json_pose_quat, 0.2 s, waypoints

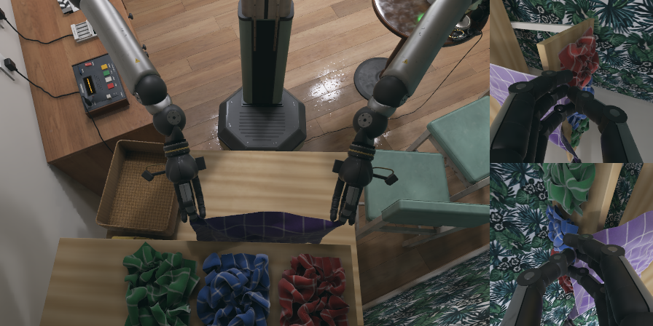R 835 -183 1202, 86 23 -46, -44 -12 -89, 0, tips 0 -4 145, 23 -1 145, 0 12 149, -23 -5 144. L 835 180 1198, 85 -22 -47, 46 -13 88, 0, tips 0 3 144, 23 -7 145, 0 -10 149, -23 5 144. Base. Camera 1026 -31 2008, -38 -3 -93, -3 100 -3
{"right": {"position": [0.835, -0.183, 1.202], "rotation": [0.412, -0.680, 0.518, -0.316], "gripper": 0.000, "thumb": [0.000, -0.004, 0.145], "index": [0.023, -0.001, 0.145], "middle": [0.000, 0.012, 0.149], "ring": [-0.023, -0.005, 0.144]}, "left": {"position": [0.835, 0.180, 1.198], "rotation": [0.403, 0.681, 0.523, 0.316], "gripper": 0.000, "thumb": [0.000, 0.003, 0.144], "index": [0.023, -0.007, 0.145], "middle": [0.000, -0.010, 0.149], "ring": [-0.023, 0.005, 0.144]}, "base": [0.000, 0.000, 0.000]}

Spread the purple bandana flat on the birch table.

{"right": {"position": [0.843, -0.185, 1.185], "thumb": [0.000, 0.008, 0.140], "index": [0.023, 0.000, 0.145], "middle": [0.000, -0.001, 0.144]}, "left": {"position": [0.842, 0.181, 1.181], "rotation": [0.404, 0.681, 0.522, 0.317], "thumb": [0.000, -0.006, 0.139], "middle": [0.000, 0.002, 0.144]}}
